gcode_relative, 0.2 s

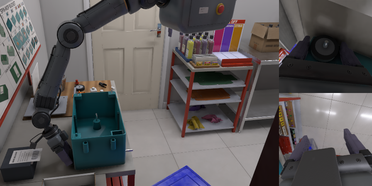R 501 -329 344, 0 0 -100, 0 -100 0, 94. L -16 633 36, -36 -35 -86, 91 -32 -25, 79. Base. Camera -836 806 795, 74 -47 -48, -52 -85 4

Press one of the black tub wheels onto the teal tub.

T2 G91 G1 X0.0 Y0.0 Z0.0 A0.0 B0.0 C0.0 S79.9
